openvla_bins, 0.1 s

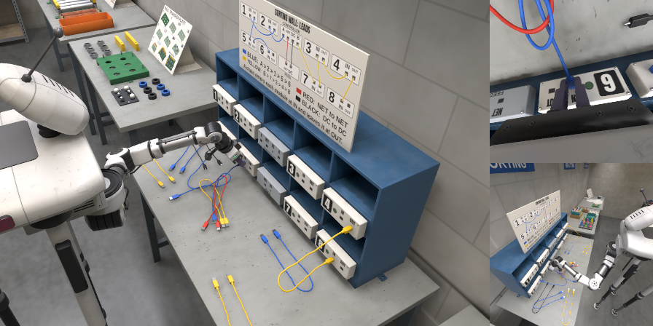R -17 -2 1760, 45 51 73, -49 -54 68, 14. Base. Camera 1173, 0 -78 -62

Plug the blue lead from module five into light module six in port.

128 129 129 128 128 128 64 128 128 128
